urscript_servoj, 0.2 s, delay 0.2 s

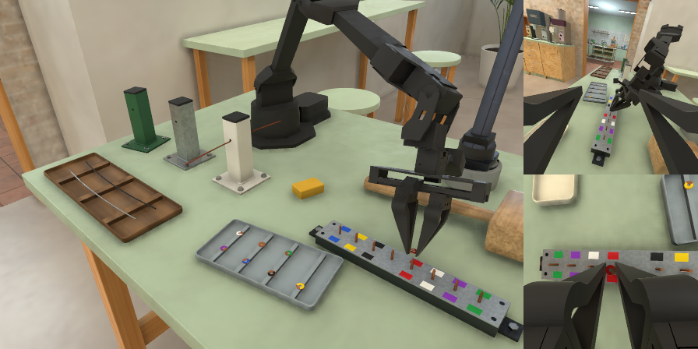R joints 69 35 75 157 -55 76, 324 32 56, 40 16 -90, 9 -99 -13, 11. L joints 16 -5 141 106 69 49, 327 202 204, 17 -98 -7, -98 -17 10, 66. Camera 758 180 419, -61 -62 -50, -69 72 -5
servoj([1.2011, 0.6092, 1.3036, 2.7394, -0.9513, 1.3261]) # right
rq_move(214) # right
servoj([0.2836, -0.0905, 2.4527, 1.8535, 1.2064, 0.8477]) # left
rq_move(0) # left

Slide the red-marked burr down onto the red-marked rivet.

servoj([1.2013, 0.6133, 1.3030, 2.7359, -0.9348, 1.3319]) # right
rq_move(253) # right
